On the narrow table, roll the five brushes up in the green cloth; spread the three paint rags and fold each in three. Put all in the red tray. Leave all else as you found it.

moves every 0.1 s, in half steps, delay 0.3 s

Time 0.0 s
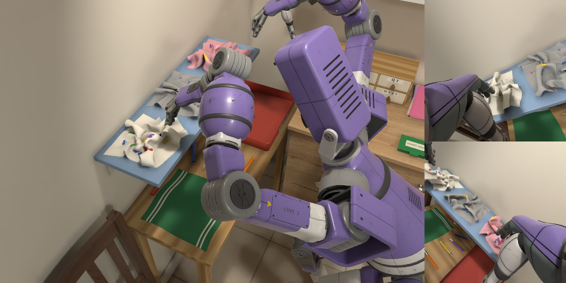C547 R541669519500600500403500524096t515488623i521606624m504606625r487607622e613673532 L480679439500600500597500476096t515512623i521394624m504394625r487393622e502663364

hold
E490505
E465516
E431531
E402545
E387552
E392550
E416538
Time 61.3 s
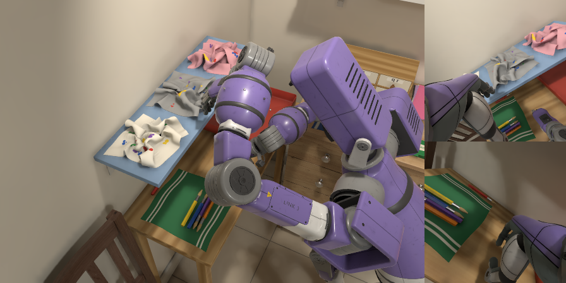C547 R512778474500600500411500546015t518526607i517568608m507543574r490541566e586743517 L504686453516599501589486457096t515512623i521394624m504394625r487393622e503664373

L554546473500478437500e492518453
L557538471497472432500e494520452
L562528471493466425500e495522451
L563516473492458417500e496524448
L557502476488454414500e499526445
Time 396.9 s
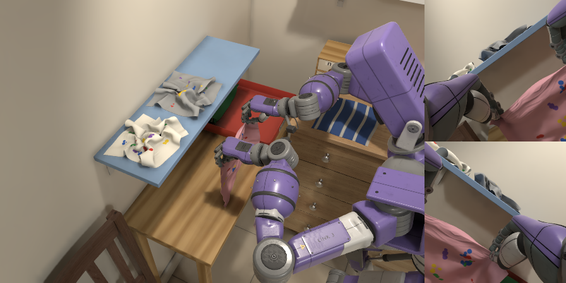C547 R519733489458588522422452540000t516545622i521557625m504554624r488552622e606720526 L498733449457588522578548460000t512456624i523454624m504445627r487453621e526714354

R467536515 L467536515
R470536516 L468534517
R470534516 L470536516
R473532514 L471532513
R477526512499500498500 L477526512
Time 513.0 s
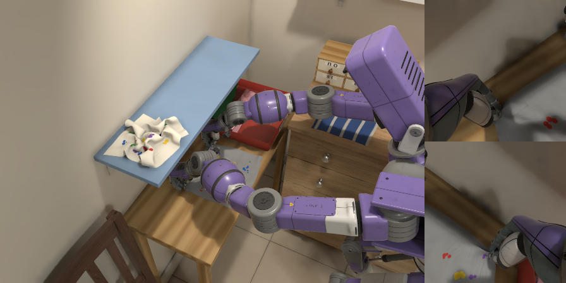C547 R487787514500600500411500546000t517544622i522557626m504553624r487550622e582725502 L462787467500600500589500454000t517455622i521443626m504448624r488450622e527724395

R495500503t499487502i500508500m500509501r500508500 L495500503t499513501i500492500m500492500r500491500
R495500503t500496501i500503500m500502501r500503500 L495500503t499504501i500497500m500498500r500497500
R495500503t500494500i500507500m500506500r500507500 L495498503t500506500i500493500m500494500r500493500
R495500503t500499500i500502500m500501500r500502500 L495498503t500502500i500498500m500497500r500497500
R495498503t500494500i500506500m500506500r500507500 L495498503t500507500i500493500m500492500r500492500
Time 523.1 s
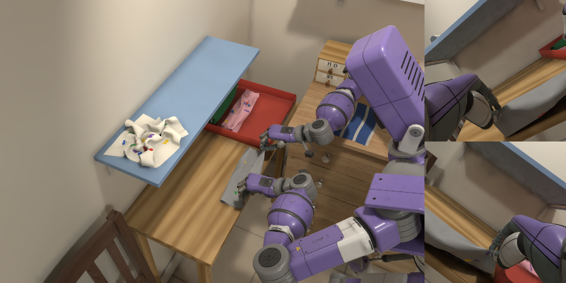C547 R538771493461591516416458534000t517546622i522559626m504556624r487553622e627728534 L518771444461590517583543465000t516456622i520442625m504445623r488447622e529730357

R500506500 L500502500499500498500
R500512500499500498500 L496504502
R500516500 L495504503499500498500
R499516498499500498500 L493506504499500498500
R496514500499500498500 L489506506499500498500
R489508504499500498500 L485504506499500498500e496490505
R484504509498500496500 L481504508498500496500
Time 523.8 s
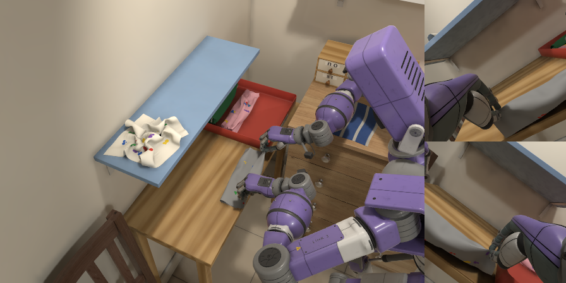C547 R538773493462591516416458535000t517546622i522559626m504556624r487553622e627728534 L517772444462591516584541465000t516456622i520442625m504445623r488447622e529730357

R480502509 L480504509
R478502510499500498500 L477504508499500498500
R480504509498500496500 L477502508501500497500
R479504507498500496500 L478504510500500496500
R480508509497500495500 L480510509496500493500
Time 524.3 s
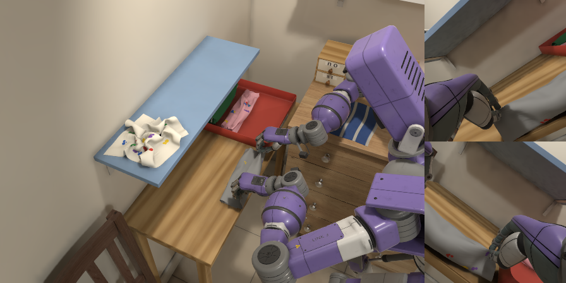C547 R535776494464592515415461535000t517546622i522559626m504556624r487553622e625729533 L512774446464592515585539464000t516456622i520442625m504445623r488447622e528729358

R480510509498500492500e482490496 L480512509496500493500
R480510509498500492500 L480514509498500492500
R480510509495500491500 L481514508498500492500
R481514508495500491500 L481516508495500491500
R483512507497500490500r500499500 L483516507495500491500
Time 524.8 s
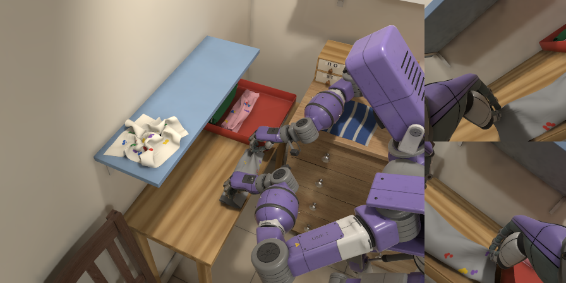C547 R530778497469594513413466536000t517546622i522559626m504556624r487553622e621728532 L507776448468594513587534464000t516456622i520442625m504445623r488447622e528728359

R485512506496500489500 L485516506496500489500
R487514505495500487500 L487516505495500487500
R489514504495500487500 L489518504494500485500e494490510
R489514504495500487500 L489518504494500485500
R489514506494500485500 L490516503495500487500
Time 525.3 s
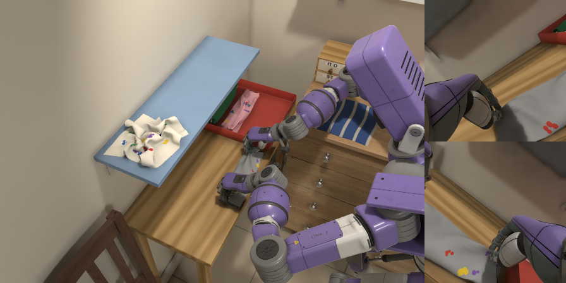C547 R525782499479597509410477537000t517546622i522559626m504556624r487552622e617726531 L502781450479597509590523463000t516456622i520442625m504445623r488447622e527728362

R490510503494500489500 L493512504497500490500
L496506502497500495500
R500502500
hold
hold
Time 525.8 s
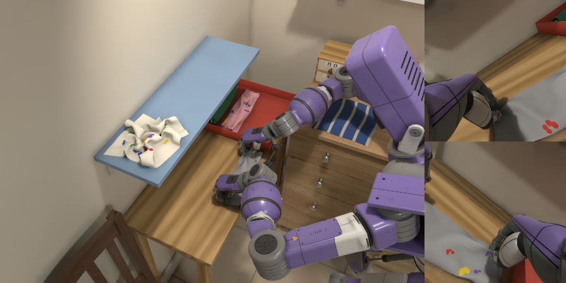C547 R522785499490599504408489538000t517546622i522559626m504556624r487552622e613725529 L500785451490599505592511462000t516456622i520443625m504446623r488447622e526726364

hold
R498502501498500496500t500512495i498487495r500501500 L498504501499500498500t501488495i500512496m501502499
R495504503499500494500t499503498i499492497m500499499r500504500 L496506502499500494500t501489496i500511497m501502500
R492504502499500494500t499492502i500498499m500502500r500507500e486490496 L495506503499500494500t500494498i500508497m500501500r500499500
R492504502496500493500t499488503i500501500m500504501r500507500 L495504503497500495500t499503501i500501499m500497501r500495500
R493500504497500495500t499485503i500506500m500508501r500508500 L495502503497500495500t498511502i500495500m500492501r500491500
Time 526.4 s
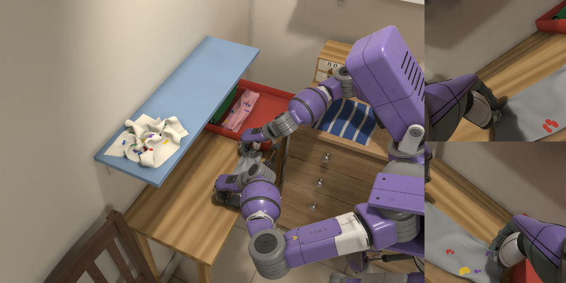C547 R522786500491600503408491538000t516546622i521559626m504556624r487552622e612725529 L500786451492600503592509462000t517457622i521443625m504445623r488447622e526726365

R493500504498500496500t499492501i500504500m500504500r500504500 L490500503497500495500t499510502i500497500m500495501r500494500
R490500503498500496500t500492500i500507500m500507500r500507500 L490500503t499512502i500492501m500492501r500491500
R490500503498500496500t500498500i500502500m500502500r500502500 L490498503500500496500t500504500i500497500m500498500r500497500
R493498504500500496500t500494500i500506500m500506500r500506500 L492498502500500496500t500507500i500493500m500494500r500493500
R493496504500500496500t500498500i500502500m500502500r500503500 L493498504498500496500t500501500i500499500m500499500r500499500
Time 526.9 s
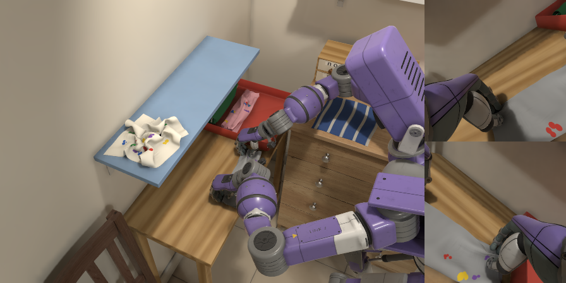C547 R520786500497600501408497538017t515531624i521562625m504562625r487563622e609724528 L498786452497600501592503462012t515466624i521440625m504439625r488439622e526726367

R495494503498500496500t500495500i500505500m500505500r500505500 L495494503498500496500t500506500i500494500m500494500r500494500
R496490502497500495500t500498500i500502500m500502500r500502500 L496488502498500496500t500502500i500498500m500498500r500498500
R496486502t500497500i500503500m500503500r500503500 L498486501497500495500t500505500i500495500m500495500r500495500
R497484499498500496500 L498486501
L498490501499500498500
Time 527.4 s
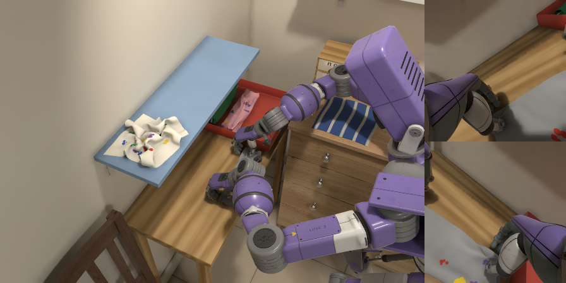C547 R519786501500600500408500538028t515526624i521568625m504568625r487569622e607723527 L497786453500600500592500462025t515473624i521433625m504433625r488433622e525725368

hold
R500500500
hold
R500500500t500498500i500502500m500502500r500502500
R501506497499500498500 L505504504499502498500
R503510496500502496500t500497500i500502500m500502500 L508508507498502496500t500501500i500499500m500499500r500499500
R503510496500502496500i500502500m500502500r500502500 L509512509498500496500
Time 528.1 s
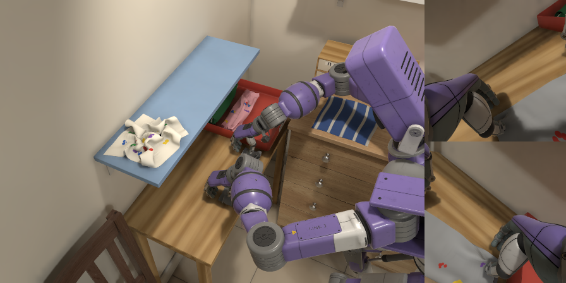C547 R518783501503600498408503538034t515523624i521571625m504571625r487572622e606721527 L496783453503600499592497462034t515478624i521428625m504428625r488428622e525723369

R503510496498500496500 L508512507498500496500
R501510497 L505510504
R499508498 L504508503e499496503
R502508499 L503508501
R502510499 L501508502
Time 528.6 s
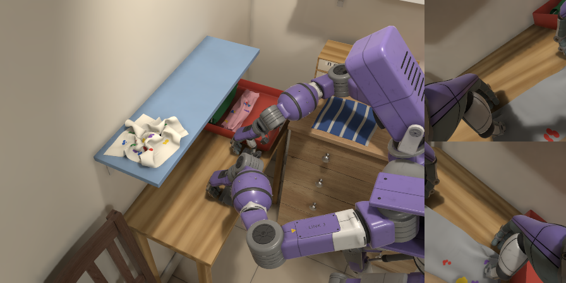C547 R519785500506600497408507539040t515520624i521574625m504574625r487575622e605722526 L499785455506600497592493461036t515478624i521428625m504428625r488427622e525724371

R500510500 L500510500
R500508500t500502500i500498500m500498500r500497500 L500506500t500498500i500502500m500502500r500502500
R502504499t501507499i500497500r500494500 L502504499t501494499i499503499r500506500
R504500498t500502500i500499500r500497500 L504504498t501487498i499507499m500503499
R504500498t500503500i500499500r500496500 L505502497t502480494i499512497m500505498r500504500
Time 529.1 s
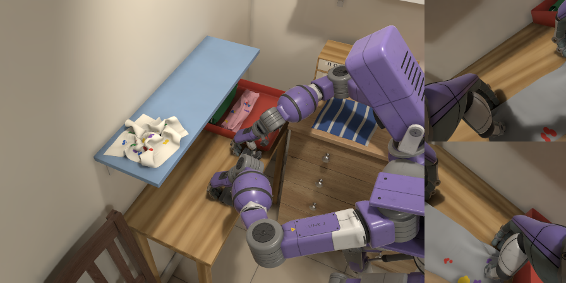C547 R519787500506600497408507539040t515520624i521574625m504575625r487575622e605723526 L499787455506600497592493461036t515478624i521428625m504428625r488427622e525725372

R504500498t501511498i500494499m500496499 Lt502475491i500515496m500508497r500503500
R504500500t502522493i499488497m500493498r500497500 L504500498i500512497m500508498r500503500
R504500500t502525491i499485496m500491498r500497500 Lt501490496m500506499r500504500
R504500498t502518493i499488497m500493498r500496500 L504500500t501492497i500508498m500504500r500504500
R504500498t501509497m500495499r500496500 Lt501490497i500510497m500504500r500504500
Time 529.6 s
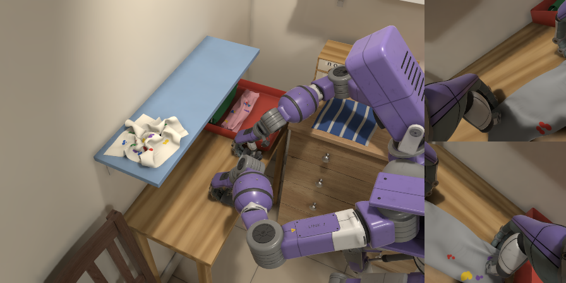C547 R520788499506600497408507539024t516530623i521568624m504570625r487569622e606723526 L500788455506600497592494461002t517455618i521440622m504436623r488434622e525725371

R504500498t501507498i500492498m500496499r500496500 L504500498i499511497m500504500r500503500
R504500498t501508497i500491498m500496500r500496500 L504500498t501489496i499512496m500505499r500503500
R504500498t501509497i500490497m500496500r500496500 L504502498t501488495i499513496m500506499r500503500
R504500500t501510496i500489497 L504502498t501487494i500514495m500506498r500503500
R504500500t501511496i500488497m500496500r500497500 L504500498
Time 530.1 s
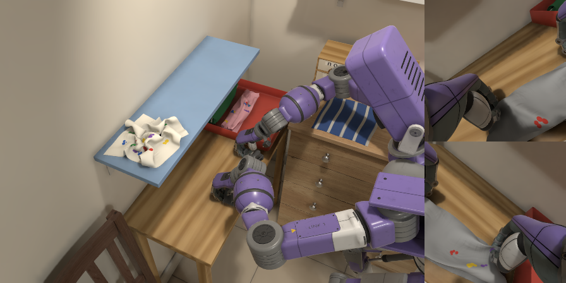C547 R521788499506600497408507539000t517546618i520560623m504560622r487563622e606723526 L501788454506600497592494461000t517454619i521440624m504440624r488440622e525725371

R504500498t501512495i500487496 L504500498t501486494i499515495r500502500
R504500498t501513495i499487495m500496499r500497500 L504502498t501486494
R505500497t501514494i499486495m500496499r500497500 L504502500t501485494m501506498
Ri499485495m500496499 L504502500m501507498r500501500
R504502498m500495498 L504502498t502484493i500516494
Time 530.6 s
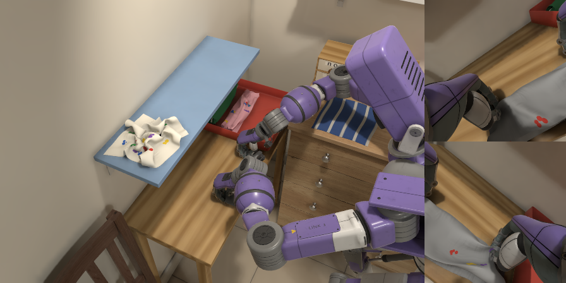C547 R522788499506600497408507539000t517547620i521560625m504557623r487558622e607724527 L502788454506600497592494461000t517455620i521440625m504441624r488444622e525725370

Rt501515493i499484494r500499499 Li500517494r500501500
Rr500498500 Lm500507497r500501500
Ri500484494 Lm500508497r500501500
Rr500499500 Lt501483492r500501500
R500500500 Li498517493
Ri498483494m501495499 Lr500501500
